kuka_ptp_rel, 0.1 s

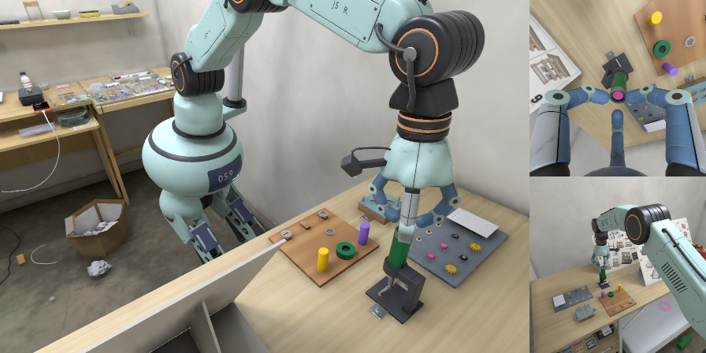R joints 15 40 59 3 67 -119, 614 -164 157, 8 -2 -100, -23 97 -4, 26, tips 0 -22 132, 18 10 132, -18 10 132. Torso joints 204. Base. Camera 683 -564 478, -55 64 -53, 77 64 -4

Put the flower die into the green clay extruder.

PTP_REL {A1 -0.18, A2 -2.41, A3 4.32, A4 -0.10, A5 -2.97, A6 0.12}
GRIP(26.9)
